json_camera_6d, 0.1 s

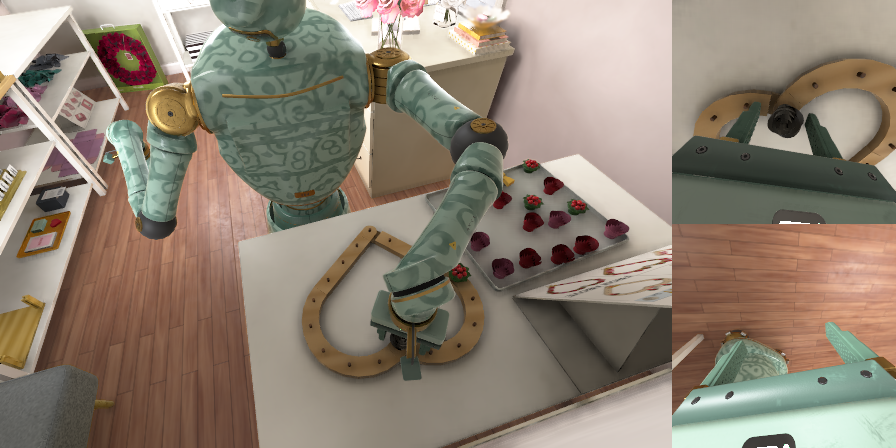R -612 -152 1084, -3 50 86, -51 -75 42, 110. L 121 210 570, 7 63 77, -92 -25 29, 63. Base. Camera 1398, -6 -64 -77
{"right": {"position": [-0.612, -0.152, 1.084], "rotation": [-0.859, 0.427, -0.283, -0.511, -0.750, 0.419], "gripper": 0.110}, "left": {"position": [0.121, 0.210, 0.570], "rotation": [-0.375, 0.734, -0.567, -0.925, -0.250, 0.287], "gripper": 0.063}, "base": [0.000, 0.000, 0.000]}

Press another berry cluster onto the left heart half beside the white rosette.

{"right": {"position": [-0.613, -0.152, 1.084], "rotation": [-0.859, 0.426, -0.283, -0.511, -0.750, 0.420], "gripper": 0.110}, "left": {"position": [0.120, 0.206, 0.565], "rotation": [-0.375, 0.733, -0.568, -0.924, -0.250, 0.288], "gripper": 0.063}, "base": [0.000, 0.000, 0.000]}
